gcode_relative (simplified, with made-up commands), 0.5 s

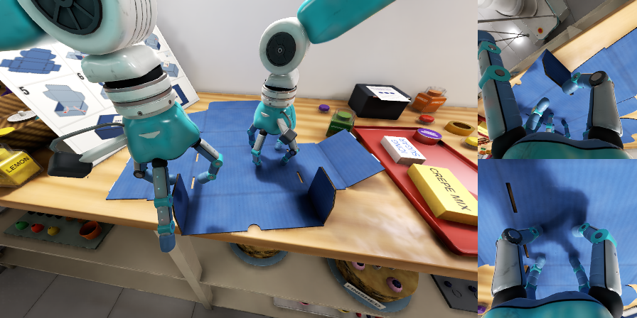R 472 -71 15, 1 0 -100, 66 75 1, 63, tips 0 -38 123, 37 0 123, 0 38 123, -37 0 123. L 335 82 67, 0 -11 -99, -6 99 -11, 31, tips 0 18 105, 96 0 109, 0 -27 111, -94 0 110. Base. Head 0 41. Camera 157 0 273, 75 0 -66, 0 -100 0

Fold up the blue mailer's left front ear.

T1 G91 G1 X0.0 Y0.0 Z0.0 A0.0 B0.0 C0.0 S66.4
T1 M100 (index) 1.0 0.0 0.0
T1 M100 (middle) 0.0 -2.6 0.7
T1 M100 (ring) -1.0 0.0 -0.9
T2 G91 G1 X3.3 Y-47.8 Z-16.9 A-8.1 B-0.8 C0.4 S41.1
T2 M100 (thumb) 0.0 7.8 4.4
